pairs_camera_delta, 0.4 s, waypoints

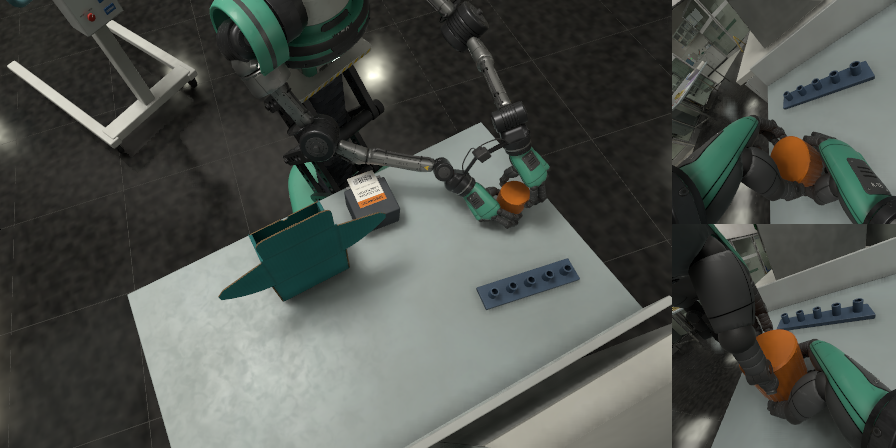R 473 -48 1176, 85 6 52, 21 87 -45, 52, tips 16 14 124, 24 79 125, 6 83 126, -10 44 56, -22 42 51. L 464 -79 1110, 9 43 90, -65 -66 38, 63, tips 17 -4 125, 23 -83 125, 5 -81 125, -10 -40 59, -21 -40 54. Base. Camera 1099, -9 -44 -89

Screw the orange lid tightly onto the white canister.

R: position x=+1 y=+0 z=-1 rotation rx=-0.1 ry=-0.3 rz=-0.2 grip=-14 thumb thumb_x=+1 thumb_y=+36 thumb_z=-10 index index_x=+0 index_y=-15 index_z=-2 middle middle_x=-1 middle_y=-19 middle_z=-4 ring ring_x=+0 ring_y=+0 ring_z=+0 little little_x=+1 little_y=-1 little_z=+1 | L: position x=+0 y=+0 z=-1 rotation rx=+1.3 ry=+7.5 rz=+15.7 grip=-16 thumb thumb_x=-5 thumb_y=-42 thumb_z=-8 index index_x=-1 index_y=+25 index_z=-4 middle middle_x=+1 middle_y=+19 middle_z=-5 ring ring_x=+0 ring_y=-1 ring_z=-3 little little_x=+0 little_y=-2 little_z=-3 | base forward=+0 left=+0 turn_left=+0.0
